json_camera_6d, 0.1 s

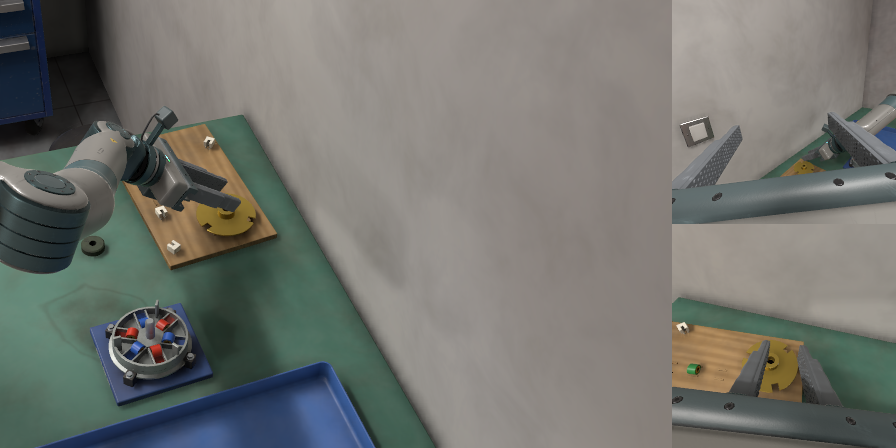R -187 -51 1609, 59 22 77, 49 66 -57, 42. L -505 -485 1468, 94 35 -8, -29 61 -73, 128. Camera 1222, 12 -70 -71
{"right": {"position": [-0.187, -0.051, 1.609], "rotation": [0.637, -0.717, -0.285, 0.492, 0.662, -0.566], "gripper": 0.042}, "left": {"position": [-0.505, -0.485, 1.468], "rotation": [0.204, -0.710, -0.674, -0.289, 0.614, -0.734], "gripper": 0.128}}

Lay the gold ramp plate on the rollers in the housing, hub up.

{"right": {"position": [-0.188, -0.051, 1.639], "rotation": [0.660, -0.693, -0.290, 0.443, 0.671, -0.595], "gripper": 0.042}, "left": {"position": [-0.505, -0.485, 1.468], "rotation": [0.203, -0.710, -0.675, -0.290, 0.614, -0.734], "gripper": 0.128}}
